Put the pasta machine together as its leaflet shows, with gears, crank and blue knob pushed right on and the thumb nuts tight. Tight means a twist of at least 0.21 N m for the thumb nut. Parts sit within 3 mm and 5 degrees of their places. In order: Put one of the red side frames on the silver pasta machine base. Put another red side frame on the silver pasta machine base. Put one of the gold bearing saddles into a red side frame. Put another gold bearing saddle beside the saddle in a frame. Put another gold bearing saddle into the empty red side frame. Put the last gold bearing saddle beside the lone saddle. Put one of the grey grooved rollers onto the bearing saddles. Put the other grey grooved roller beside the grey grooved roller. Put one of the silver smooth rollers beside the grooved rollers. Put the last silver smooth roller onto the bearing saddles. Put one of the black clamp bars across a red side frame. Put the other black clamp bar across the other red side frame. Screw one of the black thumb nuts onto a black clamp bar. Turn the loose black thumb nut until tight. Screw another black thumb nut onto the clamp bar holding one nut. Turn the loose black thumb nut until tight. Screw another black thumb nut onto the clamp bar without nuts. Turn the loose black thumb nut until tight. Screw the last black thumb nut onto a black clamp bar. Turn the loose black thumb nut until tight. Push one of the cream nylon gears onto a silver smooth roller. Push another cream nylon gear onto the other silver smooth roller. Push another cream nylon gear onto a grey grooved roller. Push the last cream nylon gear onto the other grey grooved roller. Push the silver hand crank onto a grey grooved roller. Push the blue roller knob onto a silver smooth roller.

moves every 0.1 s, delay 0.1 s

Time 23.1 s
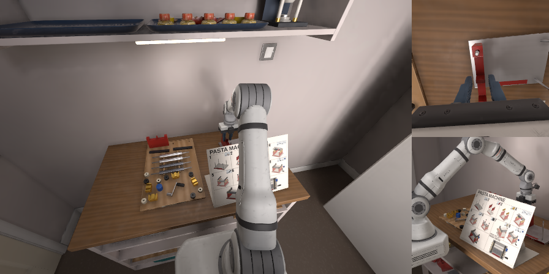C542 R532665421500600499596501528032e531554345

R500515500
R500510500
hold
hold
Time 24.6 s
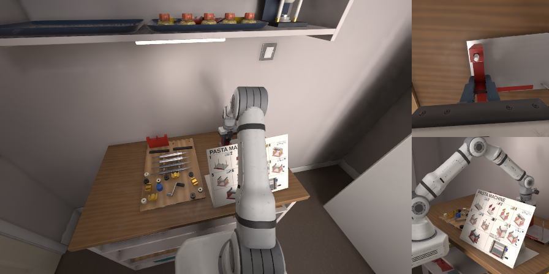C542 R531672420500600500596500529018e530557346

R464499478
R461499479499499501500
R464498483
R466498488499501500500
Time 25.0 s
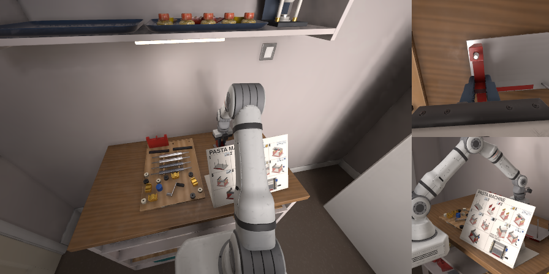C542 R521672415500600500594500534018e525553343

R461498490499502501500
R455498492499503500500
R458498496500504500500
R464498501500505501500
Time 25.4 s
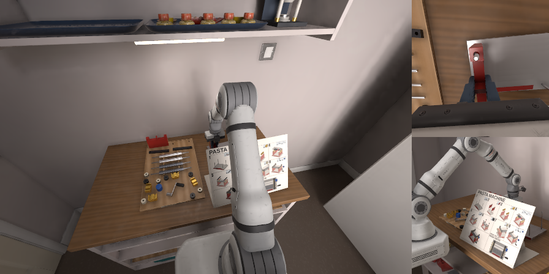C542 R509672412501600499595499530018e518552342

R461498503501506501500
R459499504501504500500
R471499505501502501500
R485499504501501501500
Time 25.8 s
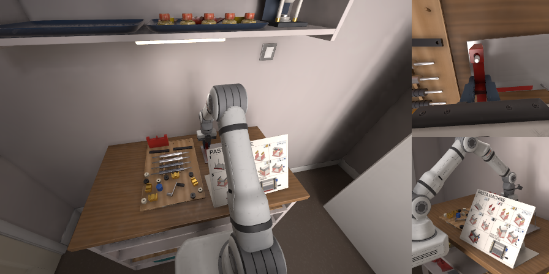C542 R498672412501600499597500522018e514554343

R489499503
hold
hold
hold
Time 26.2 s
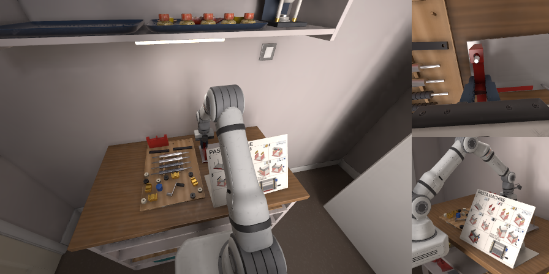C542 R495672413500600499598500521018e511555343

R499500500500500500500
hold
hold
hold
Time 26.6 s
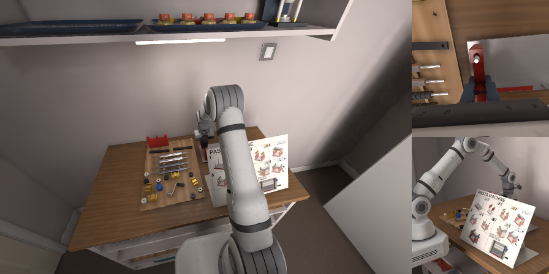C542 R496672413500600499598500521018e512554343

R499500500500500500514
hold
R499500500
hold
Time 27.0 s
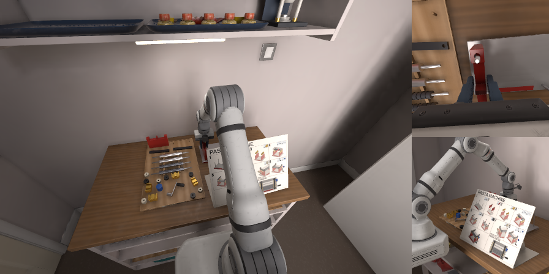C542 R496672413500600499598500521029e512554343

R500499500
R498489501501499500500
R495475501
R495461501
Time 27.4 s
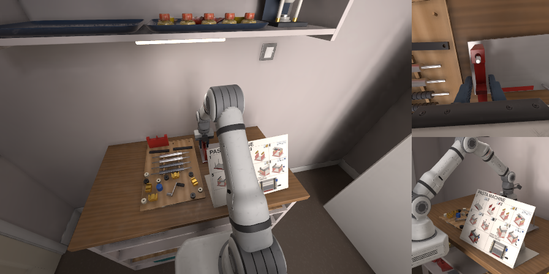C542 R495671413500600499598500521032e512554342

R497454500500500500496
R493456501
R485463503502500500500
R469474507504500499500
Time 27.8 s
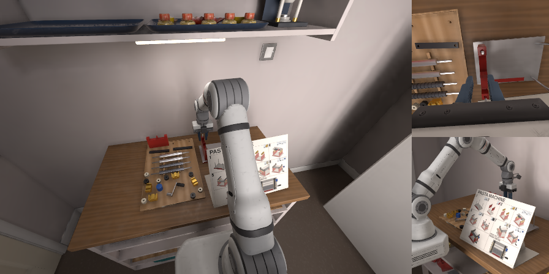C542 R493654413500600500598500521028e512547336

R455482510506500499500
R445489513507500499500
R442494513508500500500
R442499513509499501500
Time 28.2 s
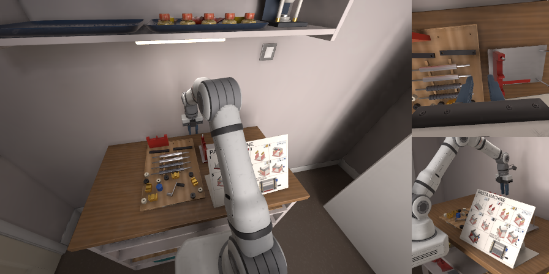C542 R474645418502600509598497521028e502548334

R442501513509499502500
R443503513509500502500
R442505514510500503500
R442507514510500503500
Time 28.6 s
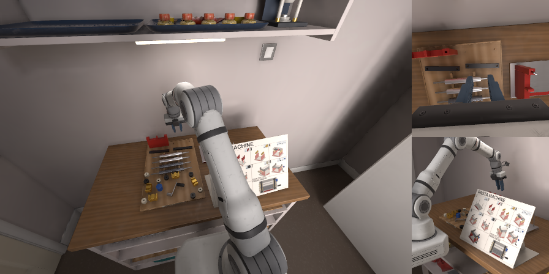C542 R453646423500598519598496521028e494553335

R443509513509499504500
R444512512507499504500
R447516512507499504500
R458519509505500503500
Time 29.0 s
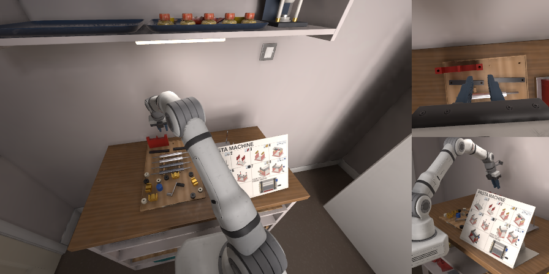C542 R430650428495595531598498522028e482563337

R473521506504500502500
R488514503
R496506501
hold
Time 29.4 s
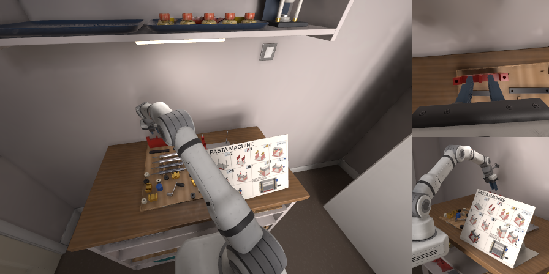C542 R417657431493593536598499522028e475573339

R501500499500500501500
R501500500
hold
R500500500
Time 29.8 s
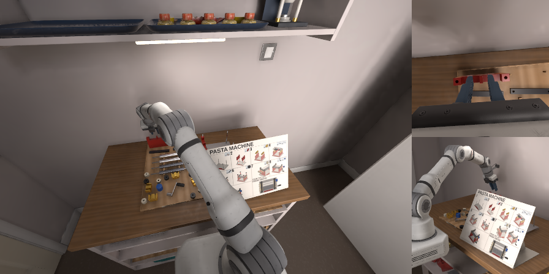C542 R417657431492593536598500522028e475573339

R500509500
R500520500
R501525500
R500523500
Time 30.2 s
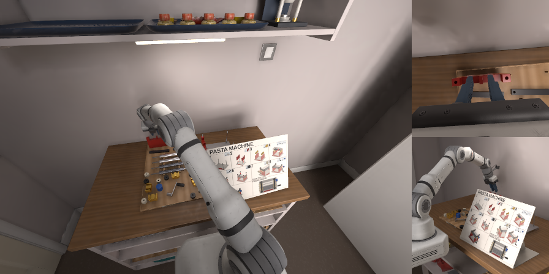C542 R417661431492593536598500522028e475575340

R500514500
hold
hold
R501499500500499500472
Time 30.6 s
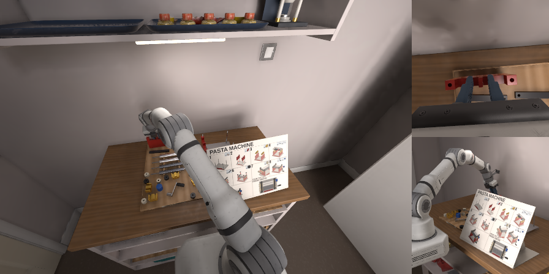C542 R417668431492593536598500522028e474578341

hold
hold
hold
hold
